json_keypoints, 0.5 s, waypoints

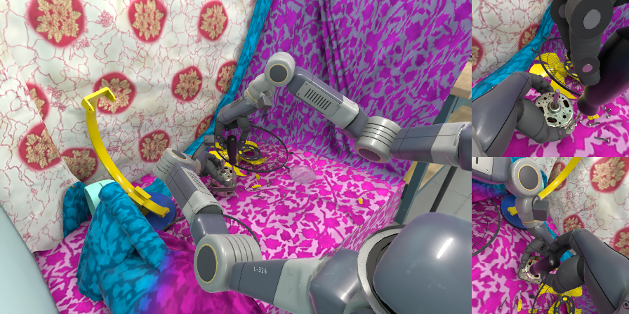R 629 -24 190, 0 -1 -100, 75 66 0, 20, tips 15 30 124, 24 66 125, 6 63 124, -10 42 56, -22 41 51. L 675 -16 61, -28 -58 -76, -90 43 0, 68, tips 15 -6 125, 23 -88 125, 6 -89 126, -11 -43 56, -22 -42 51. Camera 73 441 675, 61 -52 -59, -66 -75 -2
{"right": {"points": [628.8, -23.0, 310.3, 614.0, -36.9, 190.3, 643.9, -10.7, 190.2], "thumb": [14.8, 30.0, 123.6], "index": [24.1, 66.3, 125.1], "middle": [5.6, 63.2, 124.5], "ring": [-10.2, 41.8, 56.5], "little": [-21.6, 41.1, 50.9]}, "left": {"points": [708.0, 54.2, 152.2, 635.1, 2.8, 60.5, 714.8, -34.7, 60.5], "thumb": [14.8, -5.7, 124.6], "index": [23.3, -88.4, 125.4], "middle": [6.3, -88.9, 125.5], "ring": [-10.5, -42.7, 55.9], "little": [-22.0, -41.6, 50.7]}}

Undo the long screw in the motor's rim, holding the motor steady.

{"right": {"points": [612.9, -51.1, 307.3, 622.7, -50.8, 187.1, 620.1, -26.3, 189.5], "thumb": [15.9, 44.5, 119.6], "index": [21.9, 56.3, 123.1], "middle": [5.6, 57.2, 122.5], "ring": [-10.2, 42.9, 55.4], "little": [-21.6, 42.0, 51.0]}, "left": {"points": [707.3, 54.4, 152.8, 641.0, -0.1, 61.3, 707.3, -31.3, 61.2], "thumb": [17.1, -48.6, 115.6], "index": [22.0, -67.4, 123.5], "middle": [6.1, -66.0, 120.5], "ring": [-9.8, -42.2, 56.5], "little": [-21.2, -40.8, 51.4]}}
